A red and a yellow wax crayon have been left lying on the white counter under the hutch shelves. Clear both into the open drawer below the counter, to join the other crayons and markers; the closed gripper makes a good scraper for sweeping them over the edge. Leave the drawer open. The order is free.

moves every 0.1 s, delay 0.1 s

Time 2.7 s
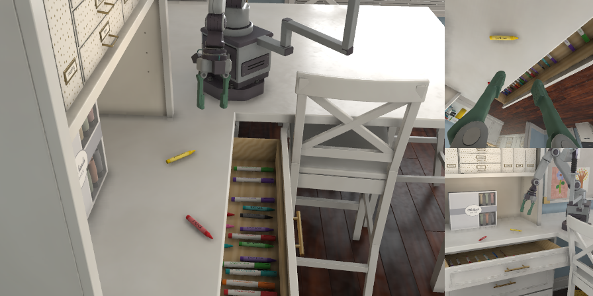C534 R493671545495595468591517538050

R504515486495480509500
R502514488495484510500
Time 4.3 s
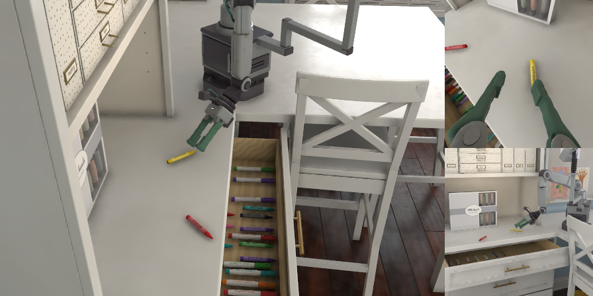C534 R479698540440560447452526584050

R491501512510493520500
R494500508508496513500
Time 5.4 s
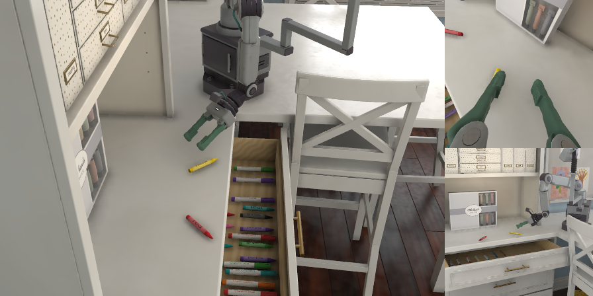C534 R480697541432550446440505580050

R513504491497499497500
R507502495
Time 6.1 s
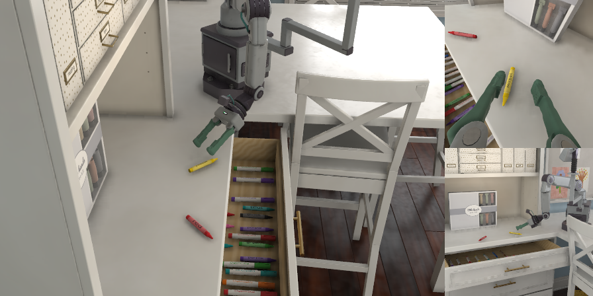C534 R486698537435550443439510578050

R516516491501493501500
R505516497
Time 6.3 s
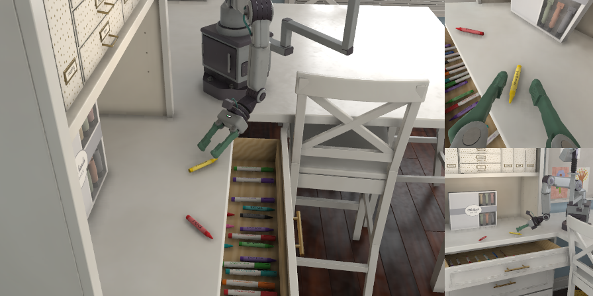C534 R490701535438550439434509574040

R501512500
R500507500
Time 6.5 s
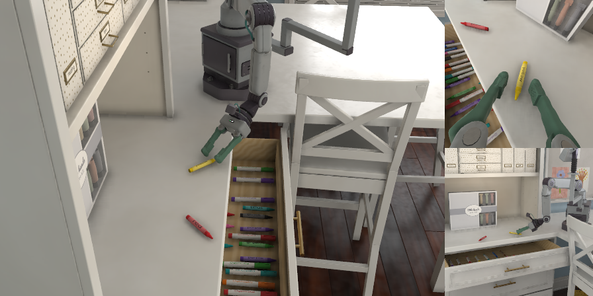C534 R491704534439550438432508573040

R500503500
hold
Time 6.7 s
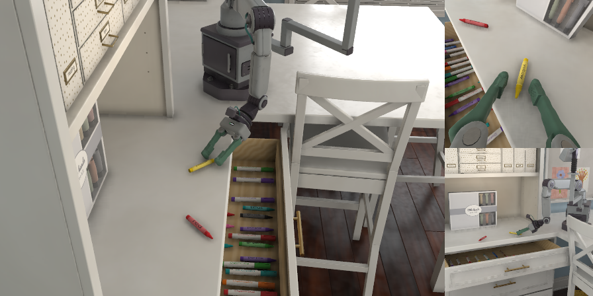C534 R491706534439550438432508573040

R500501500500500499468
hold
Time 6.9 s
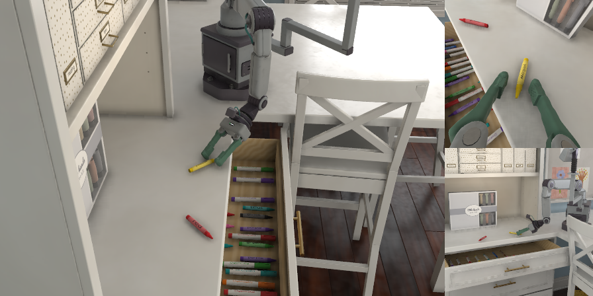C534 R491706534439550438432508573040

hold
hold
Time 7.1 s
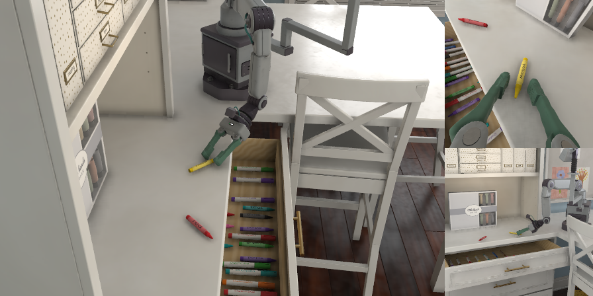C534 R491706534440550438432509573027

hold
hold
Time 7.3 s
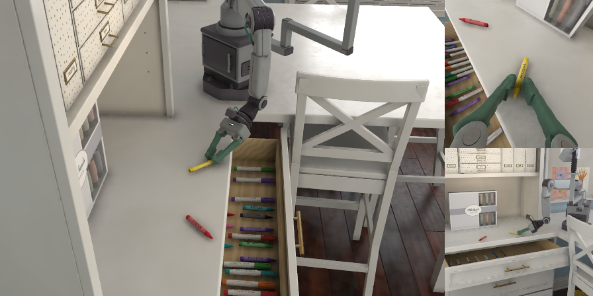C534 R491706534440550438432509573012

R500500500500500500496
hold
hold
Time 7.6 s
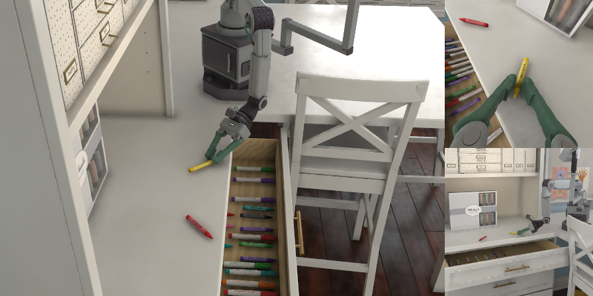C534 R491706534440550438432509573012

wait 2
R503494488498497497500
R506489475497494493500
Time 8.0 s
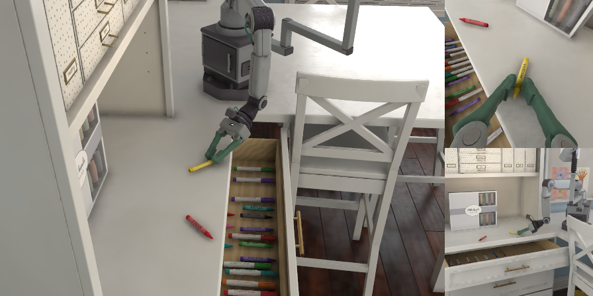C534 R491706534440550438432509573012

R509489462495491489500
R510491452494487487500
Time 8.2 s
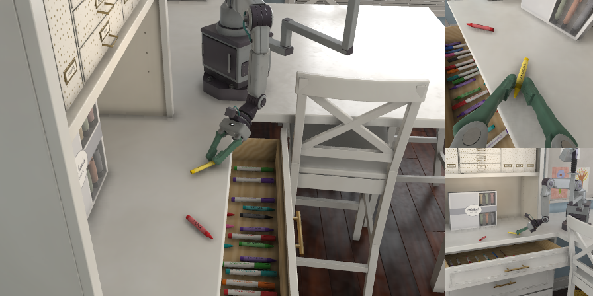C534 R493704529445551434430514570012

R510494444493483486500
R507496439493481487500
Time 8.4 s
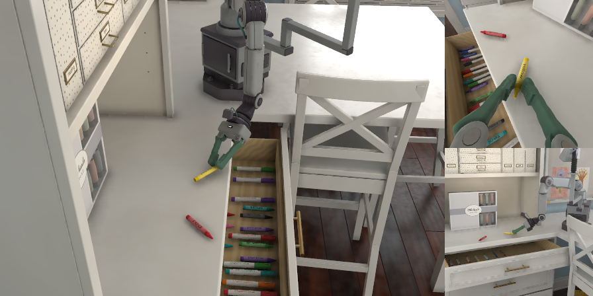C534 R495702519456553428426524563012

R499499441495479492500
R490499445496478496500
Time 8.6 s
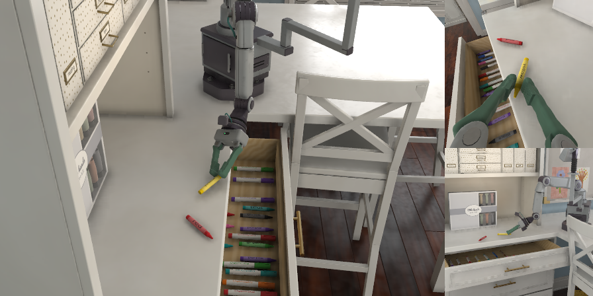C534 R497702506471553420421534551012

R477497455498479502500
R465494464500482508500
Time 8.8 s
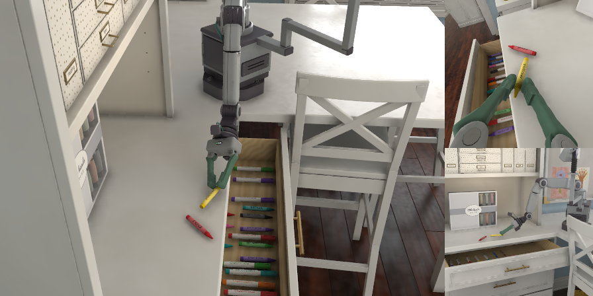C534 R495701494486551415415538537012

R458493474501486511500
R456494483502491512500
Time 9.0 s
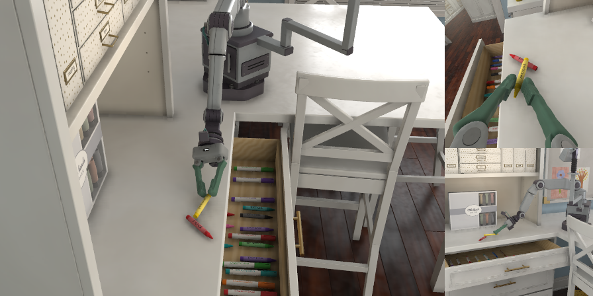C534 R488700485495550414409534525012

R461495490502494512500
R470496494502497510500
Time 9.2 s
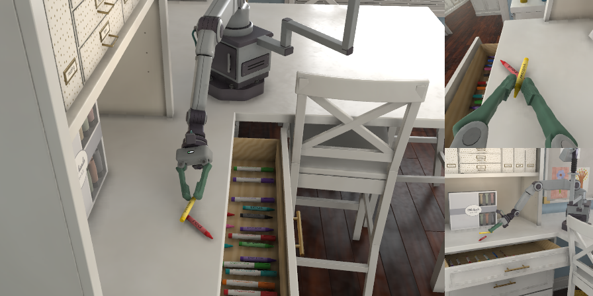C534 R479699481498551414405526518012

R481498497501499506500
R491499499
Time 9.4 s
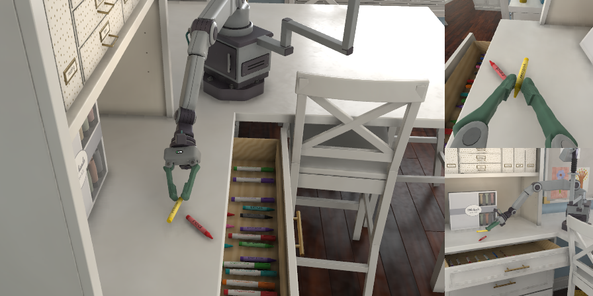C534 R472698480496552415403518515012

hold
hold
